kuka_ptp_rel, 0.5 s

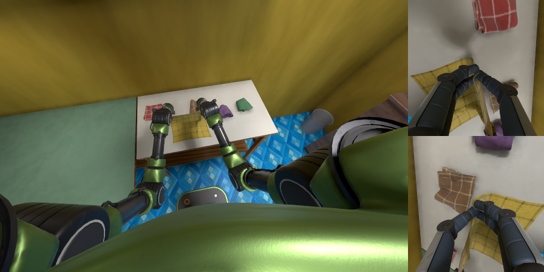R joints -13 9 97 -2 -45 171, 649 -111 114, 36 -5 -93, -88 -33 -33, 0, tips 0 -3 146, 12 5 147, -12 6 148. L joints -14 9 97 -2 -45 171, 649 108 113, 36 5 -93, 88 -33 33, 0, tips 0 7 146, 12 -4 148, -12 -3 148. Torso joints 647. Base. Head -11 63. Camera 97 -12 853, 44 -9 -89, -19 -98 0

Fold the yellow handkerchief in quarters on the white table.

R: PTP_REL {A1 -0.41, A2 -8.27, A3 6.22, A4 1.34, A5 5.99, A6 -0.08}
L: PTP_REL {A1 -0.21, A2 -8.15, A3 5.86, A4 2.13, A5 6.36, A6 -0.93}
